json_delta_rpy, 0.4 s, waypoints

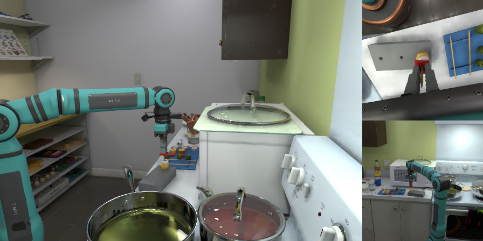R 519 243 121, 0 0 -100, 14 99 0, 12. Base. Camera 642 -783 491, -5 97 -23, 100 5 -2

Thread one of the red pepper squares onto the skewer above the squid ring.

{"arm": {"position": {"x": 0.8, "y": -0.6, "z": -29.3}, "rotation": {"roll": -0.1, "pitch": 0.1, "yaw": 0.0}}, "base": {"forward": 0.1, "left": 0.2, "turn_left": 0.0}}
